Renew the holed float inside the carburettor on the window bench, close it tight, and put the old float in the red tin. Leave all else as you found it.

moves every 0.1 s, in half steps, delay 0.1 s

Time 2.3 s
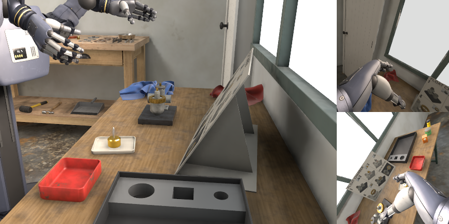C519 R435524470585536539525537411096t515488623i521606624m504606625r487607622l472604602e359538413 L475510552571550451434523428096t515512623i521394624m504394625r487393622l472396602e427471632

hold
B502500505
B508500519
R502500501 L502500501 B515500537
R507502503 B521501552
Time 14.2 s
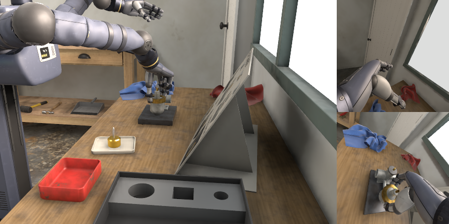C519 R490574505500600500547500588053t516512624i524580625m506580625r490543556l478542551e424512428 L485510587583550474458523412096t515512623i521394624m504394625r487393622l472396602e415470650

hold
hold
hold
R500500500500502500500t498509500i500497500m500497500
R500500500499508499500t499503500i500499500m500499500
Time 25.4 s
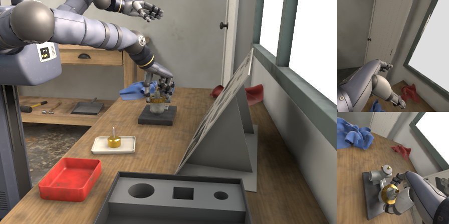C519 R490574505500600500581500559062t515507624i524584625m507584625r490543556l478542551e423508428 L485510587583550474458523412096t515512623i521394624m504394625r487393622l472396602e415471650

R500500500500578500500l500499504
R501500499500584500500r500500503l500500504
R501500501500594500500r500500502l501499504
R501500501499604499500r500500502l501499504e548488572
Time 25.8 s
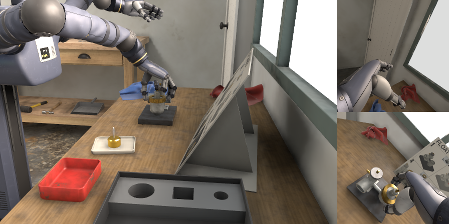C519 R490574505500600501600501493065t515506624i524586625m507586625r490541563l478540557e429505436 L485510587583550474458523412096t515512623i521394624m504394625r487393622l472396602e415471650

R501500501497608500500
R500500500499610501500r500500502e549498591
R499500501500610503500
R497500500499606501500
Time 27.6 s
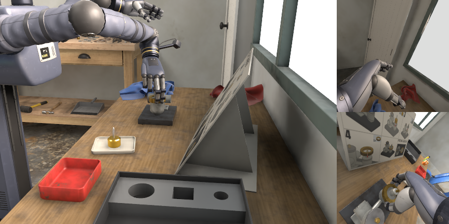C519 R490574505500600500524500403052t515514624i524581625m506581625r490541563l479539557e443507462 L485510587583550474458523412096t515512623i521394624m504394625r487393622l472396602e415471650

R499500499500418500500t501518497i499490499m500490498l500500498
R499500499500400500500t501515498i499492499m500492498r500500497l500500498e469482429
R500500500501394499500t500513499i499493499m500493499l500500498
R500500500501392499500t500511499i500494499m500494499r500501497l500501498e453496411
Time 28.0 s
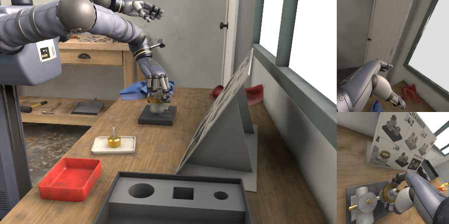C519 R490574505499600500571500429053t515513624i524580625m506581625r490540560l479539554e439504452 L485510587583550474458523412096t515512623i521394624m504394625r487393622l472396602e415471650

R500500500500390500500t500510499i500495500l500501498
R500500500500394500500i500496500m500495499e451510424
R500500500503404500500t500511499i499495500r499501499l500501499e457502442
R499502499503414500500r499501499
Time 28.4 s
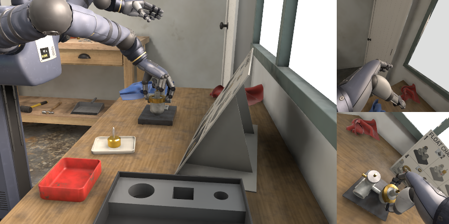C519 R490574505500600499600500502053t515512624i524580625m506581625r490541557l479540552e429505435 L485510587583550474458523412096t515512623i521394624m504394625r487393622l472396602e415471650

R501500499501422501500t501512499l500501499
R501500499501428501500m500494499r500501499e488510484
R501500499503432500500t500513498i500494499
R503500500501434499500
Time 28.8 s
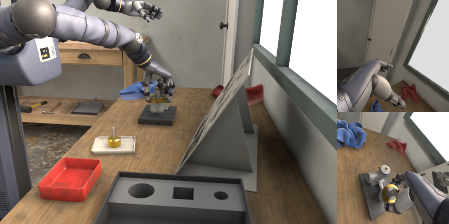C519 R490574505499600499581501559053t515512624i524580626m506581625r490542556l478542551e423506429 L485510587583550474458523412096t515512623i521394624m504394625r487393622l472396602e415471650

R503500500501436499500
R503500500501444499500
R501500501501466501500t499512499i499496500m500496499
R501500501
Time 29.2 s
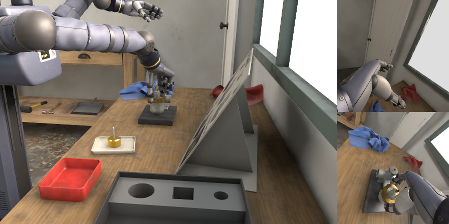C519 R490574505500600500546500589053t516512624i524580625m506580625r490543556l478542551e424514428 L485510587583550474458523412096t515512623i521394624m504394625r487393622l472396602e415471650

R501500501500498500500
hold
Rt499508500i500497500m500497500
R500500500500504500500t500502500i500499500m500499500
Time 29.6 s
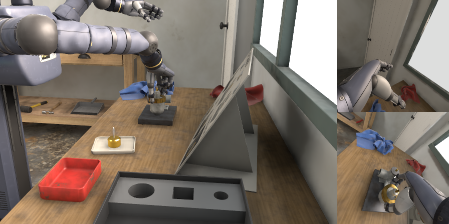C519 R490574505500600500541500591054t516511624i524580625m506580625r490543556l478542551e425516428 L485510587583550474458523412096t515512623i521394624m504394625r487393622l472396602e415471650

R500500500499512501500t500499500i500501500m500501500
R500500500499534501500t500498500i500503500m500502500
R500500500500556500500t500497500i500504500m500503500
R497500500500566500500t500496500i500505500m500505500
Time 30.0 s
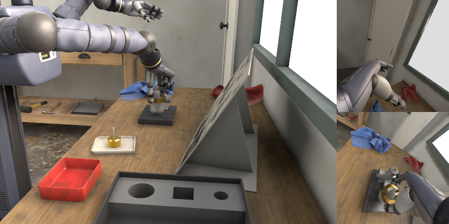C519 R490574505500600500552500585057t515510624i524581625m506582625r490543556l478542551e424513428 L485510587583550474458523412096t515512623i521394624m504394625r487393622l472396602e415471650

R497500500500568500500t500497500r500498503l500499501
R499500501500566500500r500498506l501498505e505480512
R499500501500572500500r500499504l500498504
R500500500500580500500r500500503l500499503
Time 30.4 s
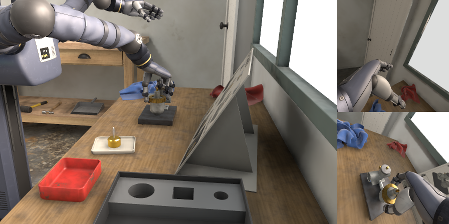C519 R490574505499600500589501545065t516506624i524586625m506586625r490541560l479540554e424506430 L485510587583550474458523412096t515512623i521394624m504394625r487393622l472396602e415471650

R503498500500586500500t499501500r500500502l501499503
R501498501500596500500l501499503e543488561
R501500501499606501500r500500502
R501500501497610500500r500500502l500500502e553490592
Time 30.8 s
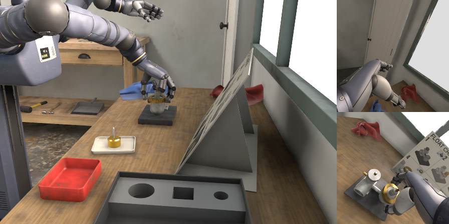C519 R490574504500600501598500478065t515507624i524586625m506586625r490541563l479538557e433504441 L485510587583550474458523412096t515512623i521394624m504394625r487393622l472396602e415470650

R500502500499610501500r500500502
R500500500499610501500r500500502e542508589
R497500500499606501500
R499500501499592501500
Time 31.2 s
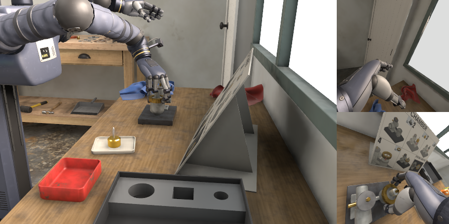C519 R490574504501600501559500419065t515507624i524586625m506586625r490541565l479539559e440504455 L485510587583550474458523412096t515512623i521394624m504394625r487393622l472396602e415470650

R499502501500574503500
R499500501500542503500
hold
hold
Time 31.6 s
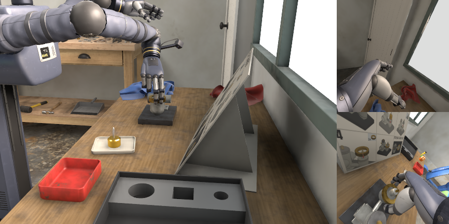C519 R490574505500600500510500400065t515507624i524586625m506586625r490541566l479539559e445509465 L485510587583550474458523412096t515512623i521394624m504394625r487393622l472396602e415470650

hold
Rt500505500i500495500m500495500
hold
Rt500505500i500495500m500495500
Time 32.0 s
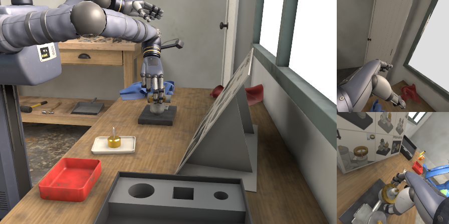C519 R490574505500600500509500400060t515509624i524584625m506584625r490541566l479539559e445509465 L485510587583550474458523412096t515512623i521394624m504394625r487393622l472396602e415470650

R499500499t500501500i500499500m500499500
Rt501509499i499495499m500496499r500500499l500501499
Rt501521497i499490499m500491498r500500497l501501498
R500500500500492500500t502528495i499486498m500487497l501501497
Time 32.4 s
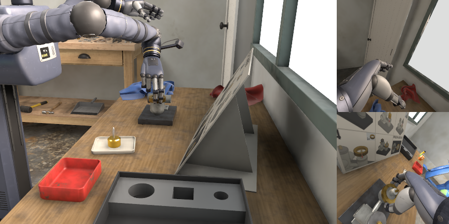C519 R490574504500600500509500400055t515512624i524582625m506582625r490541565l479539559e445509465 L485510587583550474458523412096t515512623i521394624m504394625r487393622l472396602e415470650

R500500500500466500500t502524496i499488499m500489498r500500497e491482481
R500500500500436500500t501522497i499487499m500488498r500500497l500500498
R500500500500412500500t501518497i499489499m500490498l500500498
R500500500500398500500t501515498i499491499m500492499r500500497l500500498e469480426
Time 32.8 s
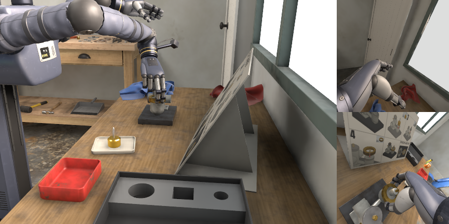C519 R490574505499600500542500409052t515514624i524581625m506581625r490541561l479540555e441505458 L485510587583550474458523412096t515512623i521394624m504394625r487393622l472396602e415470650

R500500500501392499500t501512499i499493500m500494500l500501498
R500500500501392499500t501510499i499494499m500495499r500501497l500501498e454494412
R500500500500392500500t500509499i499495499l500501498
R499500501500394500500t500508499r500501498l500501498e451506424
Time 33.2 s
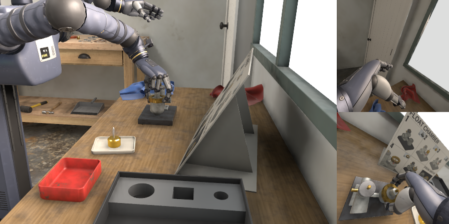C519 R490574504500600500595500467053t515513624i524581625m506581625r490541558l478541553e432503440 L485510587583550474458523412096t515512623i521394624m504394625r487393622l472396602e415471650

R499500501501404501500i500495500
R499500501501414501500t500510499i500494500r499501499e466498458
R499500501503420500500t501512499i500492500m501493499
R499500501503428500500t501513499
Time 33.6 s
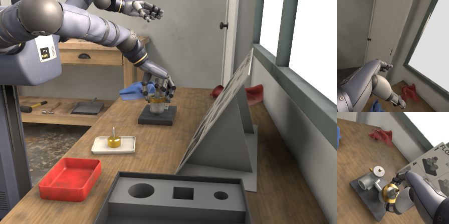C519 R490574504499600499593501537053t514513624i524581625m505581625r490542556l478542551e424504430 L485510587583550474458523412096t515512623i521394624m504394625r487393622l472396602e415471650

R500500500503434500500r500501499
R500500500500434500500t502512499
R499500501500430500500
R499500501500434500500t502511499i499494499m500494499
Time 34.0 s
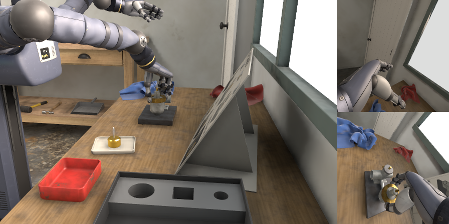C519 R490574504500600500568500573053t514513624i524581625m506581625r490543556l478542551e423508428 L485510587583550474458523412096t515512623i521394624m504394625r487393622l472396602e415471650

R499500501501458499500t502510499m500495499
R499500501501484499500i499495499
Ri499496500
Rt501510499
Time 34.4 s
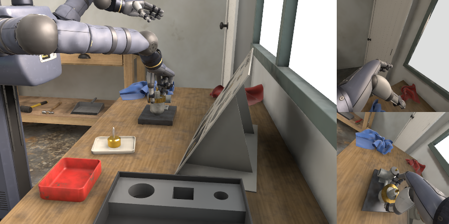C519 R490574504500600500542500591053t515512624i524580625m506580625r490543556l478542551e425515428 L485510587583550474458523412096t515512623i521394624m504394625r487393622l472396602e415471650

Rt500508500i499496500m500497500
R499500501500502500500t500503500i500499500m500499500
R499500499499508501500t500499500i500501500m500501500
R499502499499530501500t501498500i500502500m500502500
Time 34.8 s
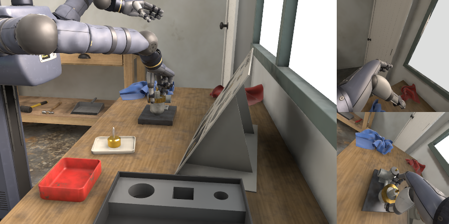C519 R490574505500600500543500590054t514512624i524581625m506581625r490543556l478542551e425515428 L485510587583550474458523412096t515512623i521394624m504394625r487393622l472396602e415471650

R500502500499554499500t501497500i500503500m500503500
R500500500500566497500t501496500i500504500m500504500
R499498499500566500500t500496500i500504500r500498504l500500503
R499498501501566501500t500498500m501503500r500499504l500499503
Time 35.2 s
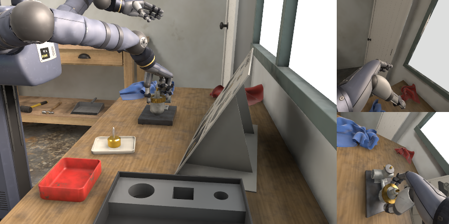C519 R490574504500600499574500567062t515508624i524585625m506585625r490543556l478542551e423509428 L485510587583550474458523412096t515512623i521394624m504394625r487393622l472396602e415471650

R501500501500572500500r500498507l501498506
R503500500500580500500r500500504l500499503
R500498500500586500500r500501503l500500503
R500498500499596499500r500500502l500500502
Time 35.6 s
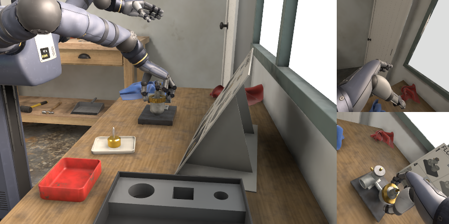C519 R490574504499600500600501509065t515507624i524587625m507587625r490541563l478540557e427503434 L485510587583550474458523412096t515512623i521394624m504394625r487393622l472396602e415471650

R501500501499606499500r500500502
R501502501500610500500e553496589
R500502500499610501500r500499501l501500501
R500500500499610501500r500499501e543508590
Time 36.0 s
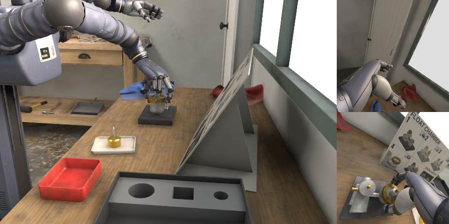C519 R490574504501600500576500435065t515507624i524587625m507587625r490541565l478540559e438503450 L485510587583550474458523412096t515512623i521394624m504394625r487393622l472396602e415470650

R499500501499606501500
R499500501499592501500l500499501
R497502500500570503500
R497500500500538503500
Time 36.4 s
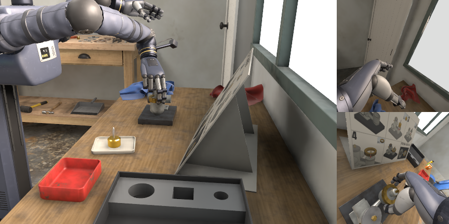C519 R490574504500600500518500402065t515507624i524587625m507587625r490540566l479539560e444507464 L485510587583550474458523412096t515512623i521394624m504394625r487393622l472396602e415470650

hold
R499500501500502500500
hold
hold
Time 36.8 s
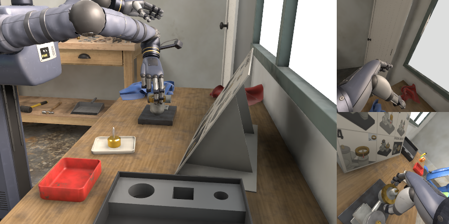C519 R490574504500600500512500401065t515507624i524587625m507587625r490540566l478539560e444508465 L485510587583550474458523412096t515512623i521394624m504394625r487393622l472396602e415470650

Rt500506500i500495500m500495500
hold
Ri500495500m500495500
Rt500501500i500499500m499500500
Rt500510500i499496500m500496500r500500499l500500499
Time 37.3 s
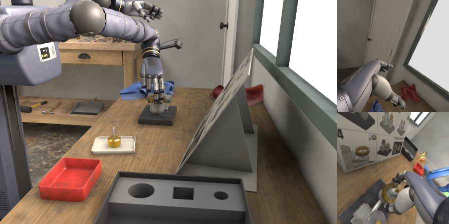C519 R490574504500600500513500401056t515511624i524582625m507582625r490540566l478539560e444508465 L485510587583550474458523412096t515512623i521394624m504394625r487393622l472396602e415470650

Rt501522497i499491499m500491498r500500497l501500497
R500500500500492500500t502530494i499486498m500487497
R501500499500468500500t502526495i499488498m500489497r500500497l501501497e493486483
R500500497500438500500t501524496i499487499m500488498r500500497l501501497
R500500497500414500500t501520497i499490499m500491498e475476439
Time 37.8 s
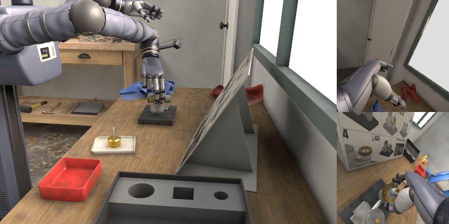C519 R490574505500600500523500403052t515514624i524580625m506581625r490540563l479539557e444507464 L485510587583550474458523412096t515512623i521394624m504394625r487393622l472396602e415471650

R500500497500398500500t501516498i500492500m500493499r500500497l500500498
R500500500500392500500t500513498i500494499m500494499l500500498e461486417
R500500500501390501500t500511499i500495500m500496500r500501497l500500498
R500500500501390501500t500509499i499496499l500501498e450500414
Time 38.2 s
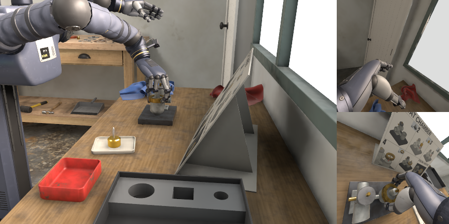C519 R490574504500600499581500442053t515513624i524580625m506581625r490540559l479540554e437503449 L485510587583550474458523412096t515512623i521394624m504394625r487393622l472396602e415471650

R499500499501392499500i499496500m500496500
R499500499501404499500m500496499r499501499l500501499
R499500501501414501500t500510499i500495500l500501499e466498458
R499502501501420501500t500511499i500493500m500494499r500501499
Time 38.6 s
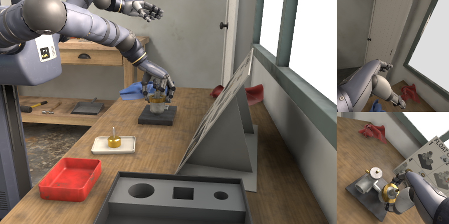C519 R490574504500600499599500516054t516513624i524581625m506581625r490541557l478541552e427504433 L485510587583550474458523412096t515512623i521394624m504394625r487393622l472396602e415471650

R500500500503428500500t500513499i500492499m500493499r500502499
R500500500503432500500
R500500500500432500500
R500500500500432500500t501512499i499494500
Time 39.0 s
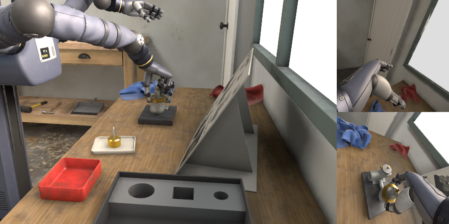C519 R490574504500600500576500565053t515513624i524581625m506581625r490543556l478542551e423506428 L485510587583550474458523412096t515512623i521394624m504394625r487393622l472396602e415471650

R500500500500436500500m500494499
R500500500501460499500t501511499
Rt500511499m500495499
R499500501500498500500
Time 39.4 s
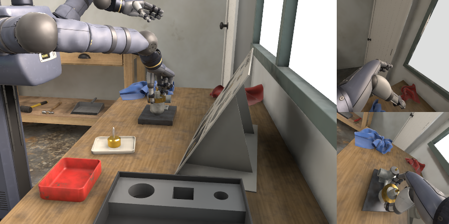C519 R490574504500600500542500591053t516513624i524581626m506581625r490543556l478542551e425515428 L485510587583550474458523412096t515512623i521394624m504394625r487393622l472396602e415471650

R499500501
Rt500508499i500496499m500496499
R500500500500502500500t500502500i500499500m500499500
R500500500500510500500t501499500i500501500m500501500
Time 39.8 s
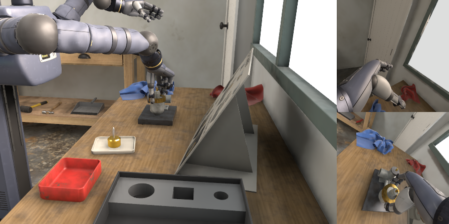C519 R490574504500600500542500591054t515512624i524581625m506581625r490543556l478542551e425515428 L485510587583550474458523412096t515512623i521394624m504394625r487393622l472396602e415471650

R500500500500536500500t501498500i500503500m500503500
R500500500500560500500t501497500i500504500m500504500
R500498500500568500500t500496500i500505500m500504500
R499498501500566500500i500503500r500500503l501498503e498468507
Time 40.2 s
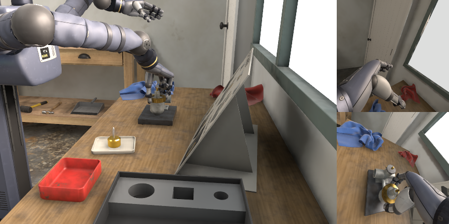C519 R490574504500600500568500574060t516509624i524584625m506585625r490543556l478542551e423510427 L485510587583550474458523412096t515512623i521394624m504394625r487393622l472396602e415471650

R499500501500566500500r500498506l501498506e505498506
R500500500500574500500m500501500r500496505
R501500499500582500500r500498505l500500502
R501498501500588500500r500499504l500500502
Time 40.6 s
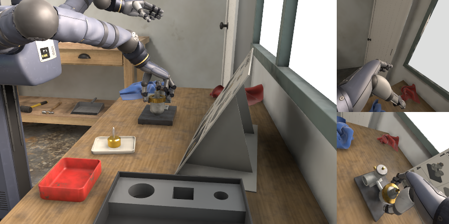C519 R490574504499600500598501522065t515507624i524586625m506587625r490540562l479539557e426507431 L485510587583550474458523412096t515512623i521394624m504394625r487393622l472396602e415470650

R501498501500598500500r500501503e543488561
R501500501499608499500r500500502
R503500500497610500500l500500502e553494589
R500500500499610501500
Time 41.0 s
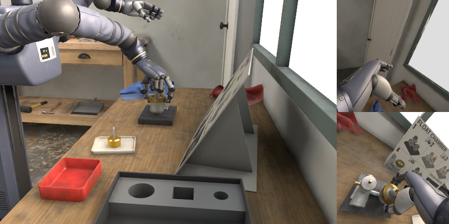C519 R490574504501600501585500448065t515507624i524586625m506587625r490540566l479539558e436505446 L485510587583550474458523412096t515512623i521394624m504394625r487393622l472396602e415470650

R499500501499610501500e542510589
R497502500500606503500e532500587
R499500501500594503500e523494576
R499498501499572501500
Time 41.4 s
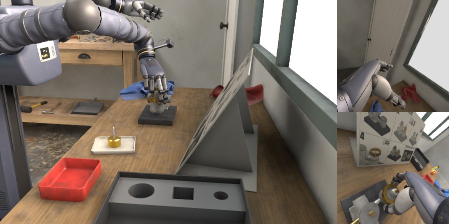C519 R490574504500600501524500403065t515507624i524587625m506587625r490540566l478539560e443506463 L485510587583550474458523412096t515512623i521394624m504394625r487393622l472396602e415471650

R499500501499538501500
hold
R499500499
hold
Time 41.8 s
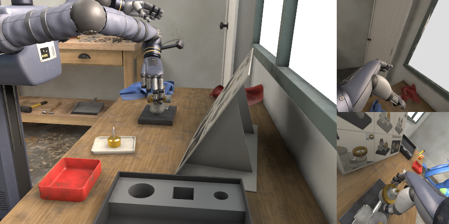C519 R490574504500600500508500400065t515507624i524587625m506587625r490540566l478539560e444507466 L485510587583550474458523412096t515512623i521394624m504394625r487393622l472396602e415470650

Rt500505500i500495500m500495500
hold
Rt500505500i500495500m500495500
Rt500504500i500497500m500496500
